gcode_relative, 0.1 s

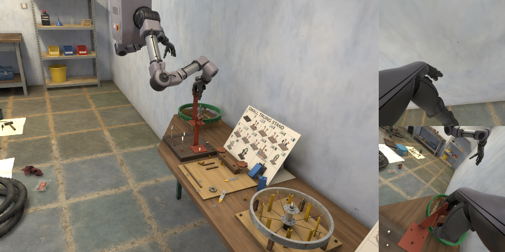R 335 -292 269, 0 0 -100, -1 100 0, 36, tips 15 21 124, 23 72 126, 5 72 126, -12 43 55, -28 41 51. L 439 420 368, 0 0 -100, -93 -38 0, 96, tips 15 12 123, 26 -105 124, 5 -106 125, -16 -106 122, -40 -102 103. Base. Camera -505 -1798 871, 42 80 -42, 90 -44 6

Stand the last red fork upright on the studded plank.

T1 G91 G1 X0.0 Y0.0 Z0.0 A0.0 B0.0 C0.0 S21.4
T2 G91 G1 X0.0 Y0.0 Z-1.1
